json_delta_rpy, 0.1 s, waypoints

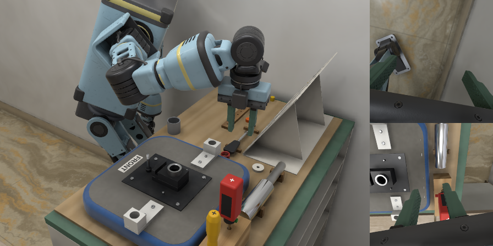R 392 -643 1141, 1 0 -100, 95 -32 1, 38. L -24 280 340, -4 9 -100, 50 86 6, 110. Base. Camera 313 -1421 1648, -6 84 -54, 100 7 0

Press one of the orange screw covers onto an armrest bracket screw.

{"right": {"position": {"x": 8.5, "y": 48.9, "z": -25.2}, "rotation": {"roll": 0.0, "pitch": 0.0, "yaw": 4.8}}, "left": {"position": {"x": -0.6, "y": -0.2, "z": 0.1}, "rotation": {"roll": 0.1, "pitch": -0.5, "yaw": -0.3}}, "base": {"forward": -0.3, "left": -0.2, "turn_left": 0.0}}
